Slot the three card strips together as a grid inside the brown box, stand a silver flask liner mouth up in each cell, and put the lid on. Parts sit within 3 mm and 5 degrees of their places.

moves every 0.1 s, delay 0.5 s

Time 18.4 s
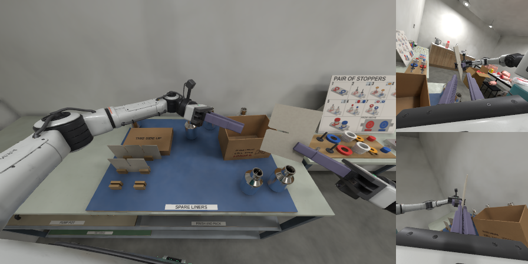C545 R569570311421489560548551571002e629560199 L531570327588507454462451421030e419556308 E509545

R536475510490502486500 L449514508508498510500
R536476510490502487500 L448513508509498510500
R536477510490503487500 L448514508509498510500e476487482
R532479508492503488500 L448514508508499510500e479486482
R524483506494502491500 L448513508508499510500
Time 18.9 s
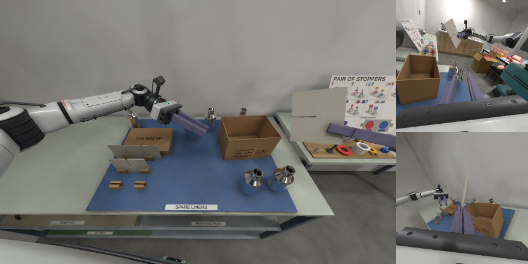C545 R587557317425521562563549560002e632546199 L503579331587530460474459413030e398547302 E509545

R515490504496501494500 L448513508508498510500
R506496502 L448513508508498510500
L448513508509498510500
R500500500500500500500 L448513509509498510500
L448513508508498510500
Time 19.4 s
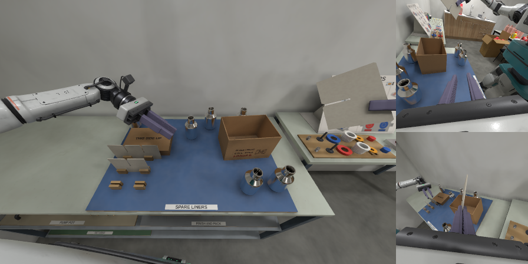C545 R606544322436549559577542549002e635534211 L474586335581552471485470406030e384540291 E509545

L447513509508498510500
L447513509508498510500e490495484
L448512508509498510500e491496485
L455513507508498509500e492498487
L470516505505498506500
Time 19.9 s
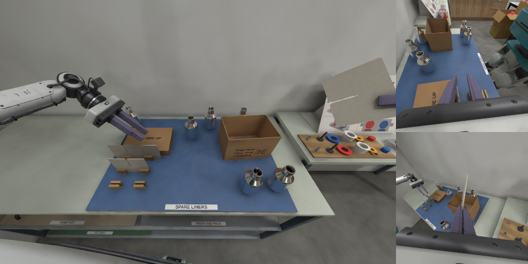C545 R609542323438553558579540547002e635530214 L444593340570569484493484401030e375538281 E509545

L485514503502499503500
L494507501
L499501501500500501500
hold
hold
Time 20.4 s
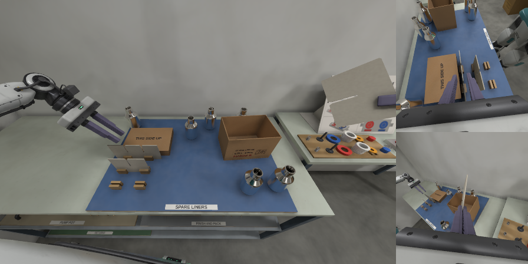C545 R609543323438553558579540547002e635530214 L417600344558582498499499400030e369536272 E509545

hold
L500508500
L500516500
L499522499
L499524499
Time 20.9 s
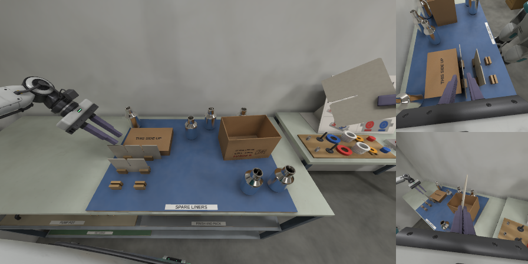C545 R609543323438553558579540547002e635530214 L415603345556583499499500400030e369537271 E509545

L499521500
L499516500
L500509499
hold
L500500500
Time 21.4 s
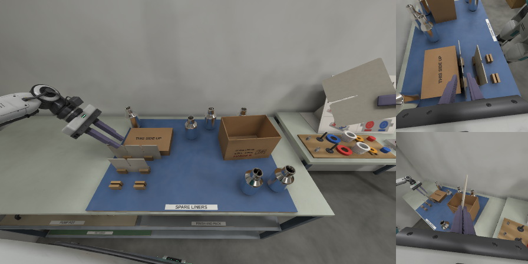C545 R609543323438553558579540547002e635530214 L415610345556583499499500400030e370538272 E509545

L500500500500501500470
hold
hold
hold
hold
hold
